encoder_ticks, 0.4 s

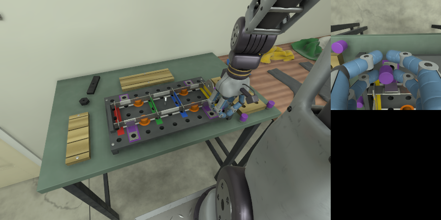R joints 28 3 141 0 36 -117, 577 -150 63, 0 0 -100, 1 100 0, 5, tips 18 -12 144, 18 8 143, -18 17 146, -18 -18 146. Torso joints 373. Camera 300 163 461, 64 -23 -73, -34 -94 0
2366,2080,3647,2045,2462,714,5,18,-12,144,18,8,143,-18,17,146,-18,-18,146,373

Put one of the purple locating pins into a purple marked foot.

2330,2108,3628,2048,2455,747,5,18,-12,144,18,9,143,-18,9,144,-18,-8,143,373
